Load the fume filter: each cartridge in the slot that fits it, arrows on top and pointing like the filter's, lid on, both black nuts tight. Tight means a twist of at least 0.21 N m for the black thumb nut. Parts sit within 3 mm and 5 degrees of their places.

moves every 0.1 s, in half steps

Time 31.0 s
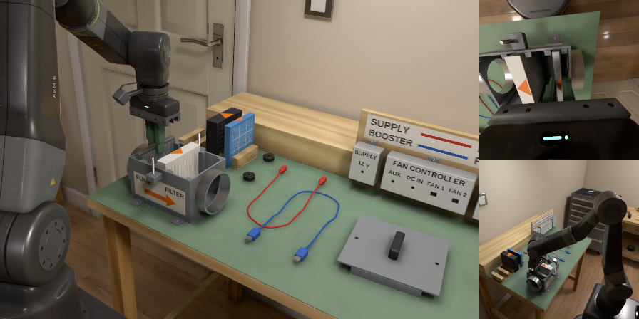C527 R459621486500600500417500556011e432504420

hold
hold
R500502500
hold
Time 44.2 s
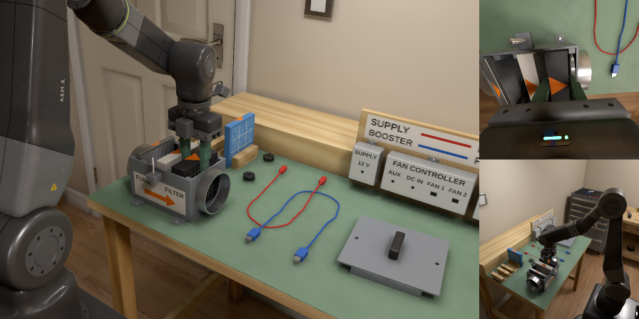C527 R483622470500600501583500445040e440503414

R499492498
R499482498
R499468498
R500456500
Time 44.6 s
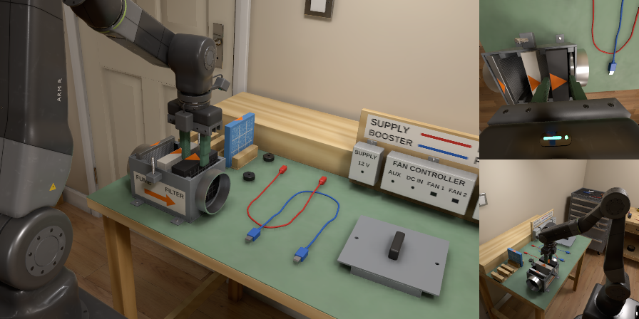C527 R483617470500600501583500445040e439502412

R504448509502500499500
R509446521503500498500
R514454536505500497500
R521466553508500495500
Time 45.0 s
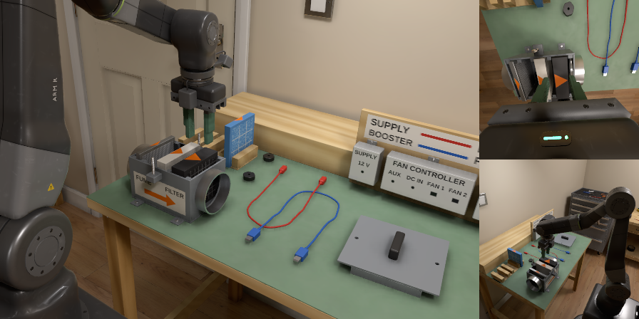C527 R485606477502600504583500445040e437501409

R530482571510500493500
R536492584513500491490
R537498593515500490500
R539500596515500490500
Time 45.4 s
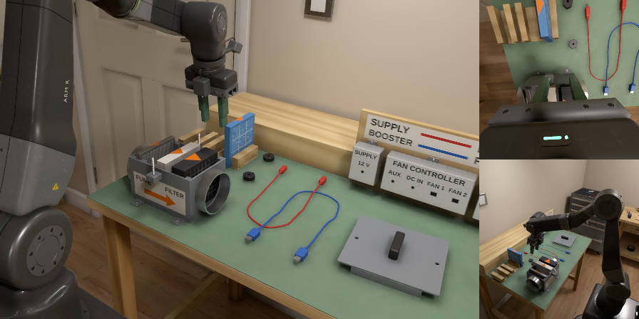C527 R493605496509599513583500445040e441504418

R540502598515500490500
R539502596517500489500
R536504589515500490500
R532508575513500491500
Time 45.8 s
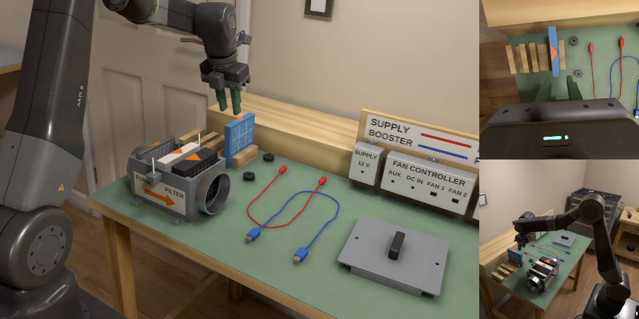C527 R502606516516596523583500445030e446511431

R524512558512500492500
R517510541508500495500
R510508522505500497500
R504508509
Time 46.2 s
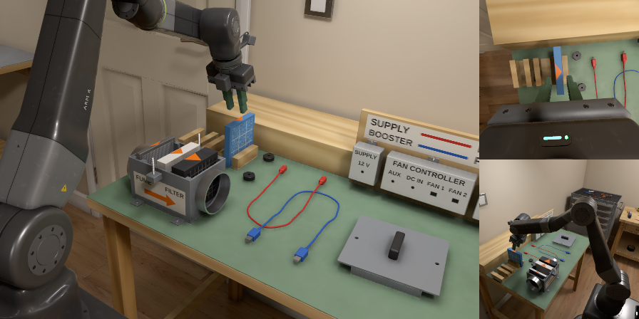C527 R505608524519594528583500445030e448515437

hold
hold
hold
R502504499
R503510501
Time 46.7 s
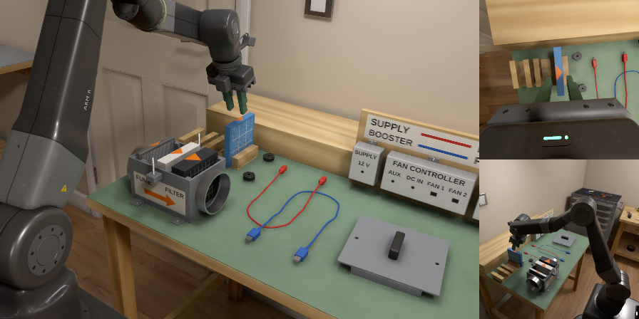C527 R505609525519594528583500445030e448515438

R502518503
R503522505
R504528507
R505534508
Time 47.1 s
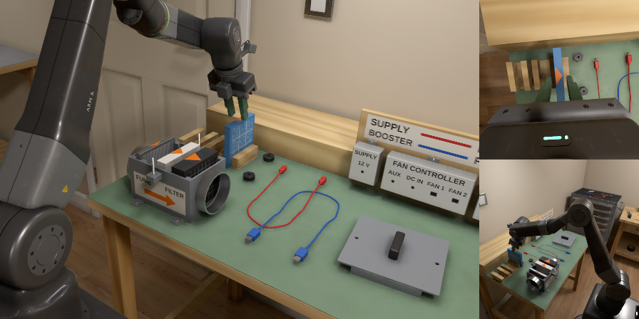C527 R506615526519594528583500445030e450518441

R505532508
R506524506
R504518502
R501510502
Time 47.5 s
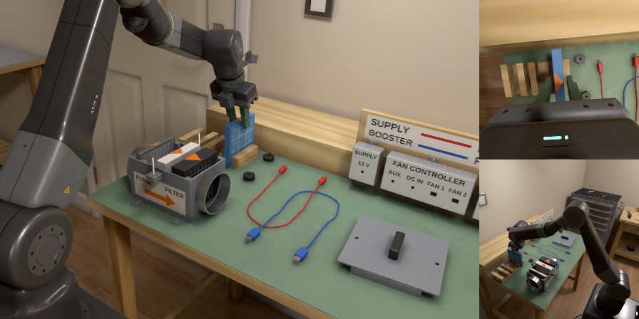C527 R508621528519594528583500445030e451520444

R500504500
hold
R501498497500500500470
hold
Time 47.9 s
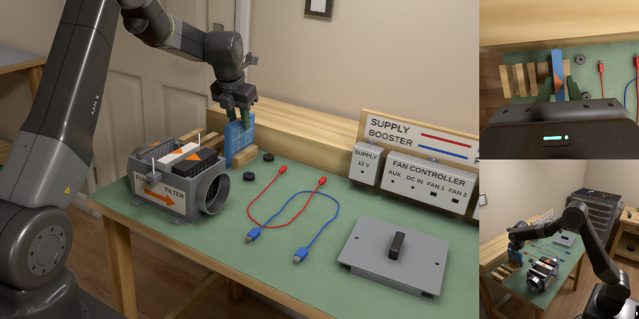C527 R508621528519594528583500445030e451521445

R499498498
hold
hold
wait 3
R499490498
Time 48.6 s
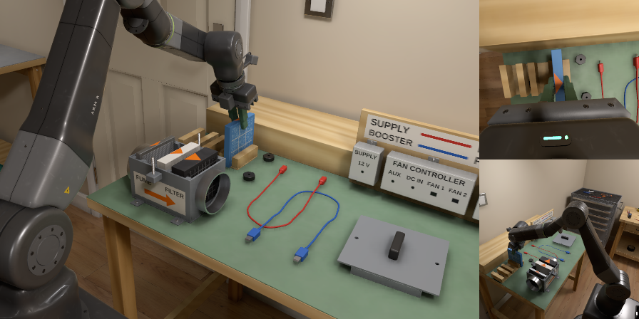C527 R508621528519594528583500445017e451521445

R499478498
R499458498
R501440497
R501422497
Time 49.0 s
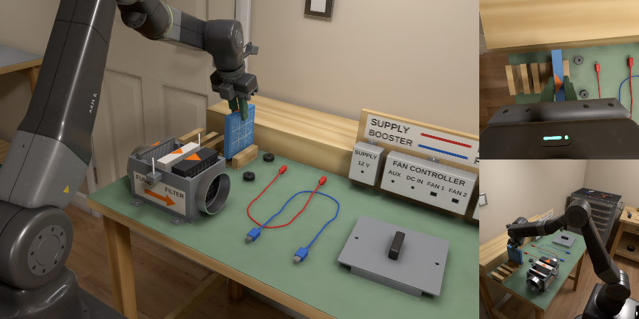C527 R508613528519594528583500445017e450518442

R499408498
R497402495
R493406490
R484420479502500499500
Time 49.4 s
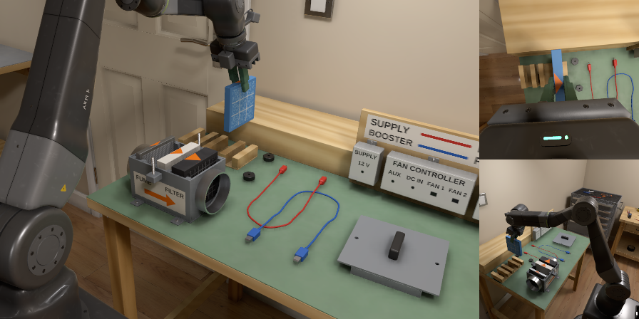C527 R507593527519594528583500445017e448514435

R472438468
R457458452502500499500
R446474440502500499500
R437486429503500498500
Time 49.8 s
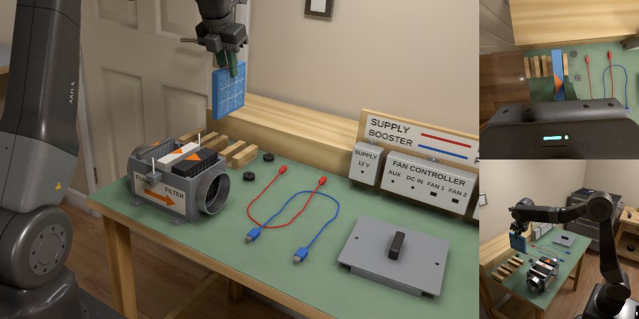C527 R498583518520593529583500444017e441506423

R431496423503500498500
R431498421503500498500
R431498421
R430500422503500501500
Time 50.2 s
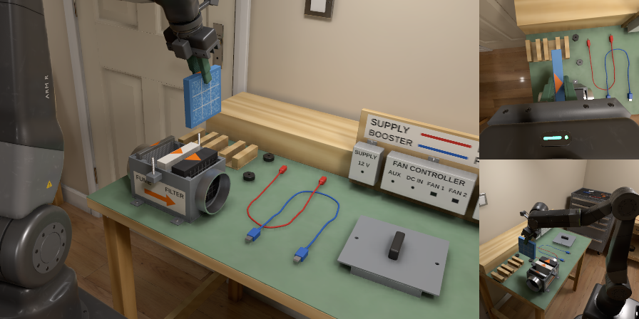C527 R483583501522592532583500445017e432499404

R432500425503500498500
R438504431503500498500
R446510440
R461518454
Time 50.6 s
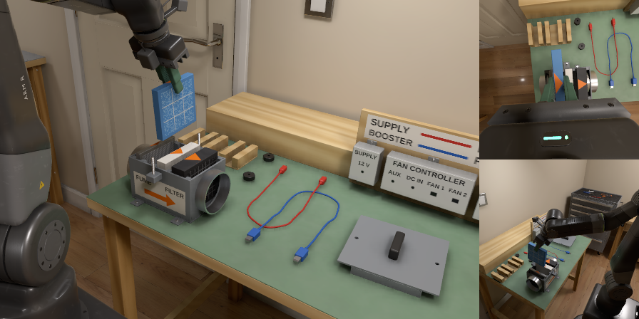C527 R469584486523591534583500445017e426497385

R472524468500500500500
R484526482
R493524493
R499520498
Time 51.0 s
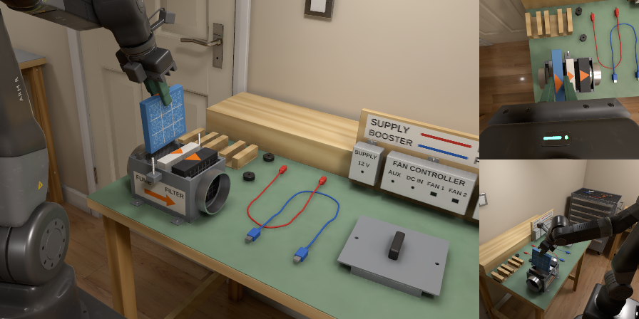C527 R465589481523591534583500444017e426497382

R500512500
R502504499
hold
R500500500
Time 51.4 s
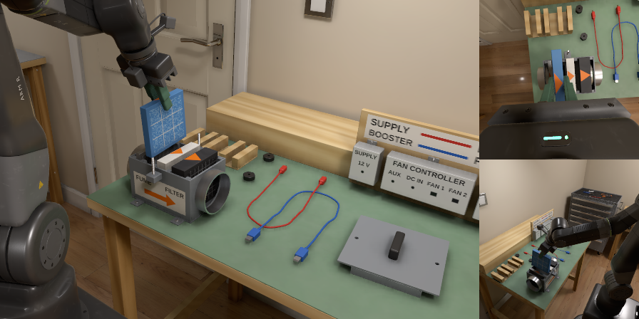C527 R465591481523591534583500444017e426497383

hold
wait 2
R501502497
R499504498
R500508500
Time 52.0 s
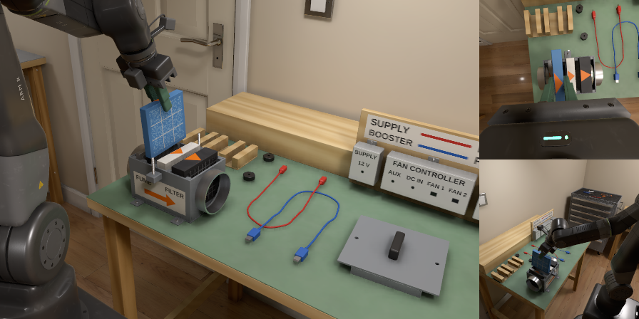C527 R465592481523591534583500445017e426497383

R499512498
R501514497
R498514497
R498514497
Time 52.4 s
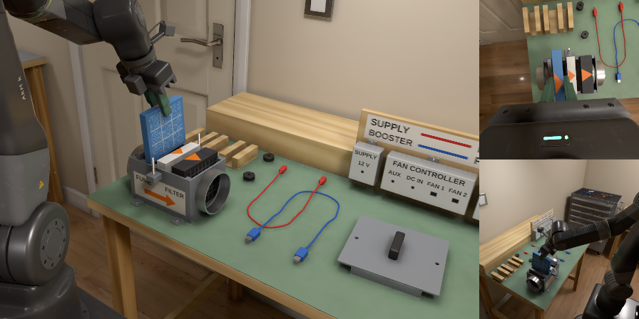C527 R464595481523591534583500445017e426497384

R498516497
R502520499498500501500
R503526505495500503500
R504534507492500505500
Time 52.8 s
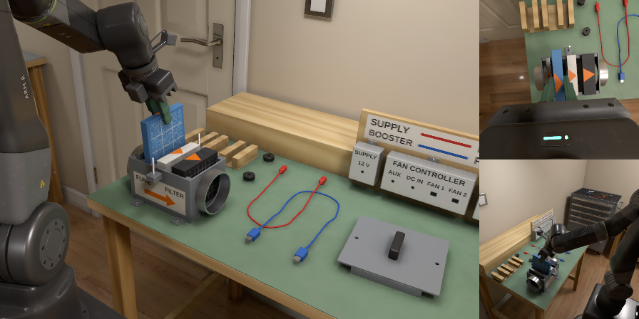C527 R465600482522592532583500445017e426497388

R504542507490500507500
R503550505493500504500
R504556502497500502500
R502558499
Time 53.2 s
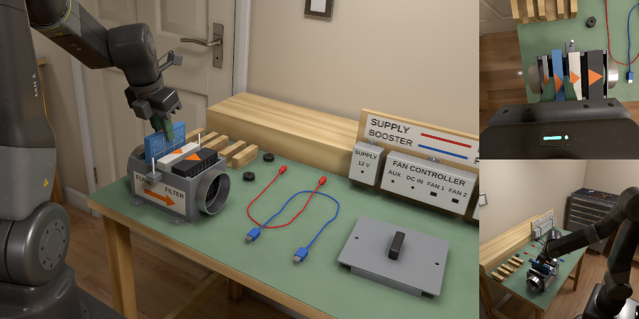C527 R466612483519594528583500445017e428498399

R500556500
R500544500
R499530498
R501518497
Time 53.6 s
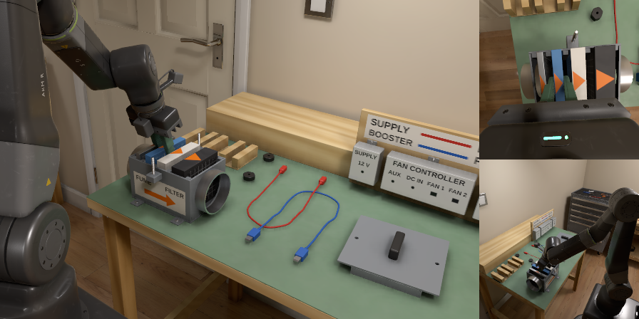C527 R466621483519594528583500445017e429500407

R500508500
R500502500
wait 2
R499502498500500500510
R499502498500500500505
hold
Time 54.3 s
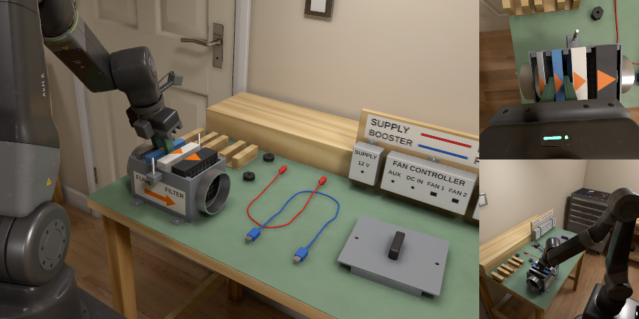C527 R466621483519594528583499445017e430500408

hold
hold
hold
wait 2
R502490499
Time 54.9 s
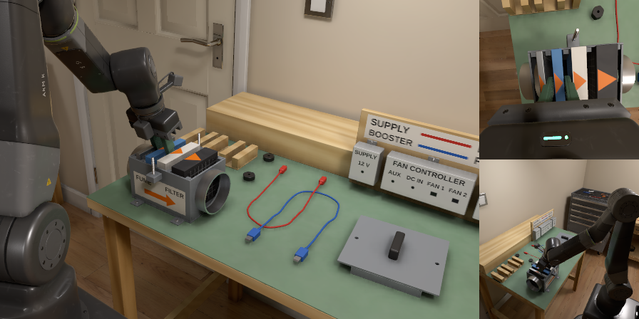C527 R466622483519594528583500445022e430500408

R502480499
R501466497
R501454497
R512446492500504500500
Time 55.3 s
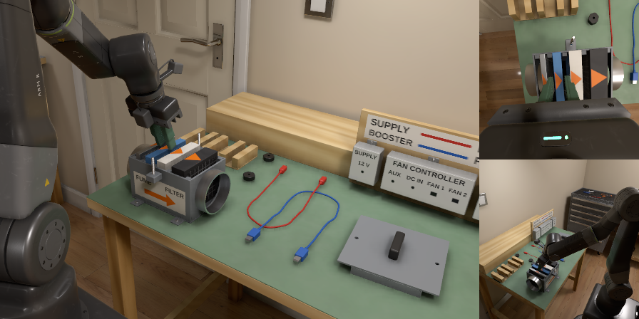C527 R466613482519594528583500444022e429499402

R526446488500510500500
R545458480500516500500
R562474474500522500540
R579490468500528500540
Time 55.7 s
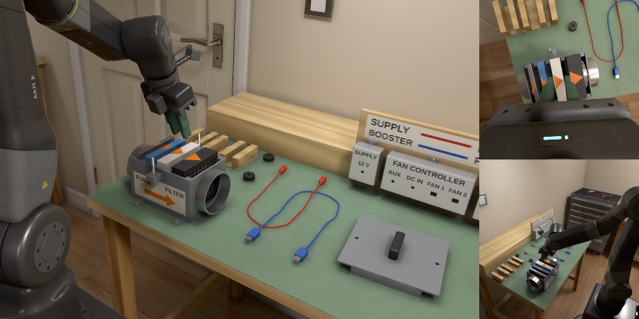C527 R477606477522594525575500433022e429498396

R591500460500532500540
R597506458500534500540
R599510457500536500540
R598512455499536498540
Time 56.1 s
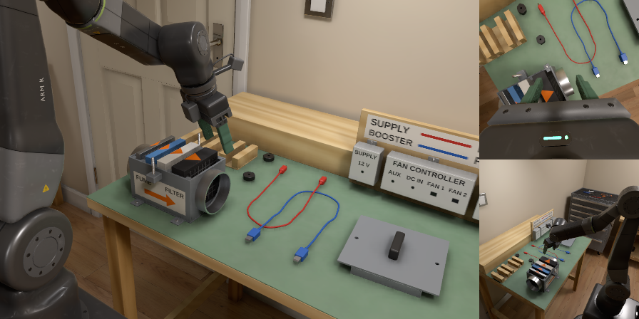C527 R498607468527594519555501416077e434498399

R598510455499534498525
R599512454499534498500
R600514456499536498500
R599518457499536498500
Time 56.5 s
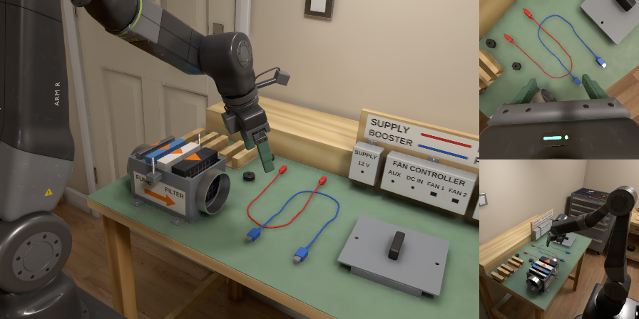C527 R520610458531594510531500405092e442500404

R598518455501536497500
R599518454501536497500
R599518454499536498500
R598520455499536498500
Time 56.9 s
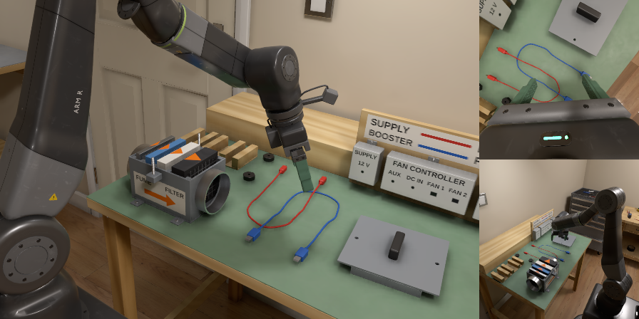C527 R542614448533594502504500400092e455505409

R598520455499536498500
R598518455500536500500
R598518455500536500500
R596520457499536498500
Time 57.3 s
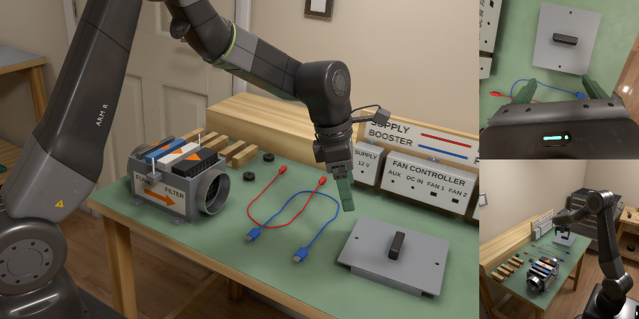C527 R563618438532595492476500403092e471512413

R590520458499534498500
R576524462499530498500
R561526470501524497500
R543526479501516497500
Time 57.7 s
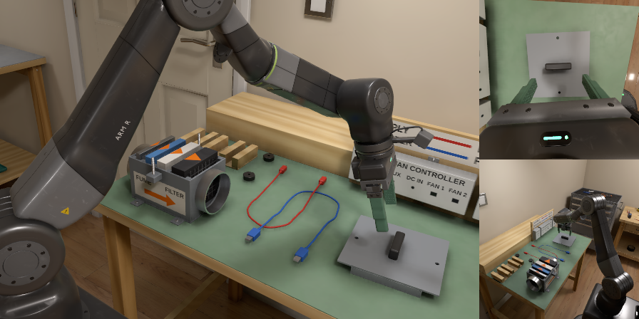C527 R580624431530594486457500410092e485521415

R527524487499510498500
R513520494499506498500
R502514499
R497504499
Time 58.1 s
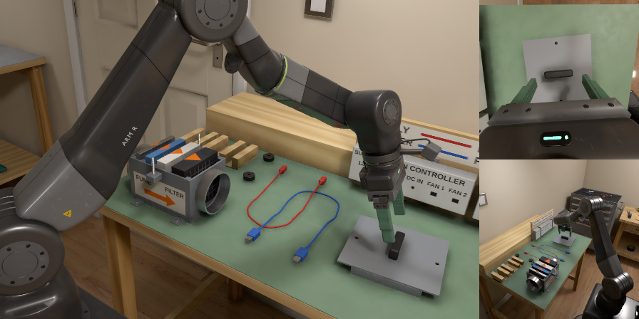C527 R582629430530594484453500412092e490525416

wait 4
R496498501
hold
hold
R497496499
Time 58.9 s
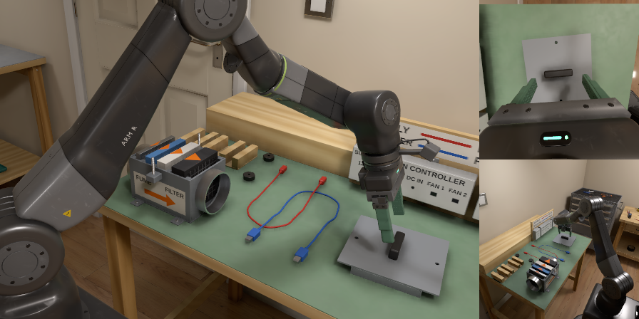C527 R582629430530594484453500412092e490525416

hold
R497498499
R500504500
R502512499
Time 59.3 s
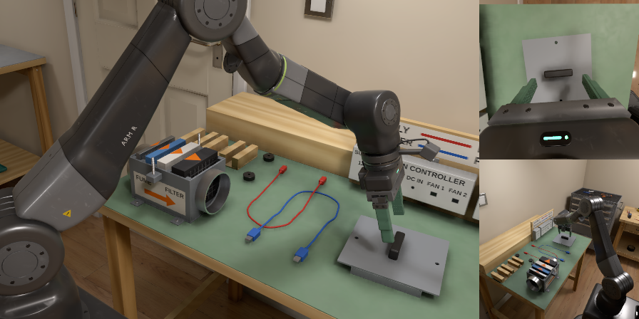C527 R582629430530594484453500412092e490525416

R505522497
R508532495
R509536496
R508534495
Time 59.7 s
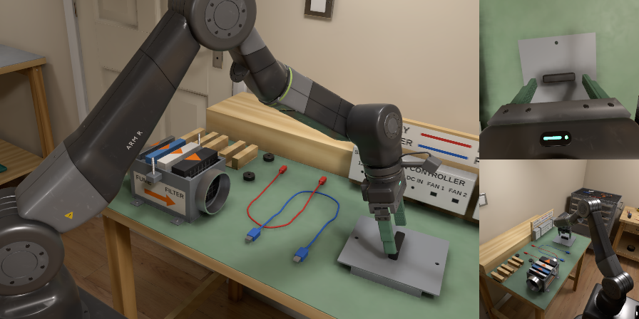C527 R584636429530594484453500412092e494529417

R506526494
R502514496
R500506500
hold
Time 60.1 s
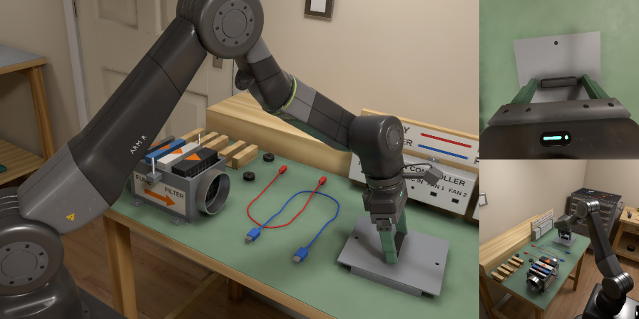C527 R586640428530594484453500412092e496531418

hold
R497498499500500500460
R497498499500500500460
R497498499500500500460
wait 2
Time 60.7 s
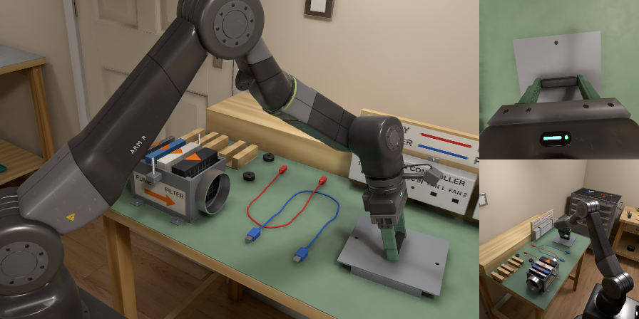C527 R586640428530594484453500412069e496531418

R497496499500500500460
R497496499500500500490
R497496499500500500490
R497496499500500500490
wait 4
R497490499
R497482499
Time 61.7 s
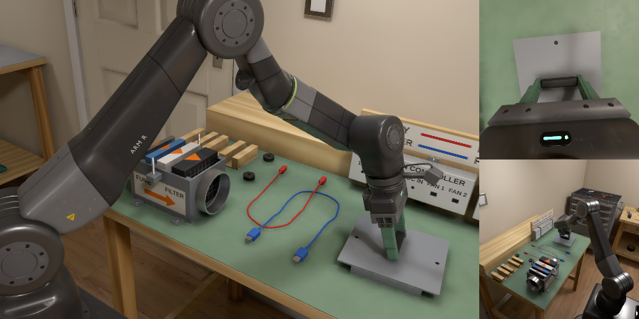C527 R586639428529594484453500412070e496531418

R494468502502498499500
R486458504502494499500
R472446511500490500500
R457442518500484500500
